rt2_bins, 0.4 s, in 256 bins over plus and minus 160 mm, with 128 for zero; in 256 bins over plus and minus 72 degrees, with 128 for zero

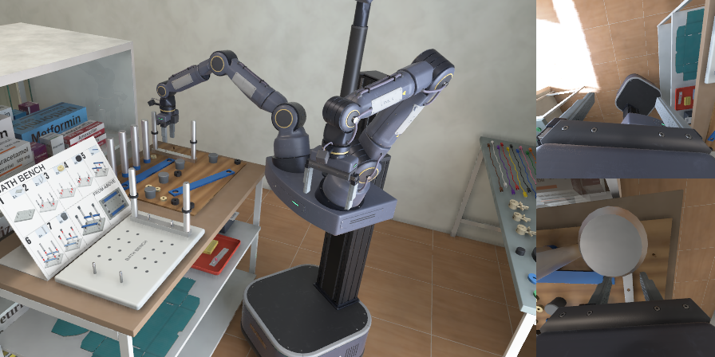R 372 -683 820, 0 0 -100, -77 -63 0, 50. L 299 346 1066, 0 0 -100, 43 -90 0, 110. Base. Camera 955 1071 1618, -48 -74 -47, -86 50 8

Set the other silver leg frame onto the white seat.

0 127 126 127 128 128 128 138 128 128 128 128 128 128 0 128 128 128
